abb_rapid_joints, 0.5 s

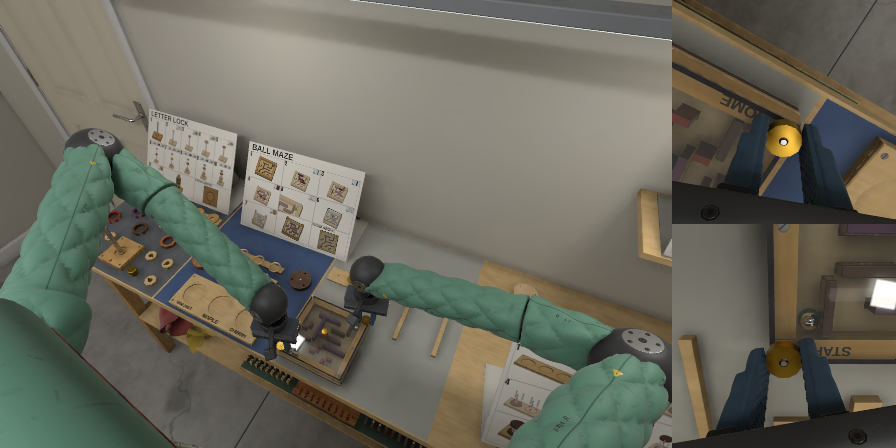R joints 83 30 -106 113 -104 74 72, 632 -9 51, 0 0 -100, -24 97 0, 24. L joints 98 43 -131 138 66 -62 -65, 462 157 49, -1 0 -100, -28 96 0, 24. Torso joints 777. Base. Camera 148 -209 989, 59 34 -73, 47 -88 -4
T_ROB_R: MoveAbsJ [82.8,30.4,-106.0,113.2,-104.3,74.5,71.9], vmax, fine, tool0;
T_ROB_R: g_MoveTo 24.4;
T_ROB_L: MoveAbsJ [97.7,43.1,-131.1,137.5,65.7,-62.1,-65.1], vmax, fine, tool0;
T_ROB_L: g_MoveTo 24.3;
Set_torso [776.9];
Set_base [0.0,0.0,0.0];

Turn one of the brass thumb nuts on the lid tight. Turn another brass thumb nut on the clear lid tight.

T_ROB_R: MoveAbsJ [78.1,31.5,-100.5,113.4,-106.8,78.8,133.2], vmax, fine, tool0;
T_ROB_R: g_MoveTo 0.2;
T_ROB_L: MoveAbsJ [105.5,37.0,-140.2,137.6,65.4,-54.3,-123.0], vmax, fine, tool0;
T_ROB_L: g_MoveTo 0.3;
